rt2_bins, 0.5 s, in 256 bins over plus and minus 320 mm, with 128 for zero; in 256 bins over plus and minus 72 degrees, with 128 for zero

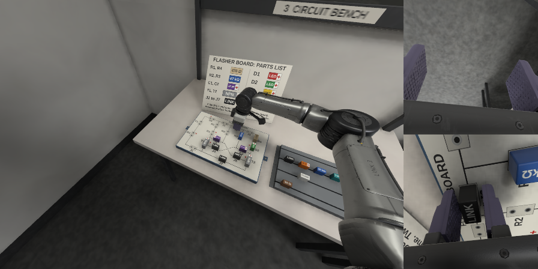R 582 -408 21, 0 0 -100, -62 78 0, 27. L 526 452 264, 0 0 -100, 64 -77 0, 94. Base. Head -25 52. Camera 228 -32 554, 56 -26 -79, -42 -91 0

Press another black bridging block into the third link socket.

0 124 125 139 128 128 128 181 128 128 128 128 128 128 0 128 128 128 128 128
